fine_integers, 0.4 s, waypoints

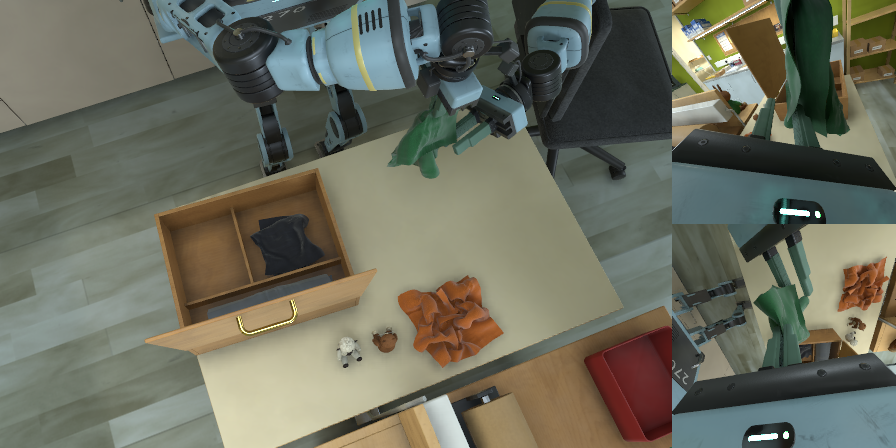R 476 105 1146, 0 0 -100, 100 8 0, 2. L 507 140 1053, 29 -95 -12, -83 -19 -53, 26. Base. Camera 902 -242 2017, -31 13 -94, 35 94 1
47618,10473,114627,21343,23032,22,207,50706,13970,105299,12462,-16310,17131,2561,0,0,0

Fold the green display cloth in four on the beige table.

47609,10492,114656,21342,23035,24,444,50896,13436,105208,12506,-16285,17134,2561,7,0,0
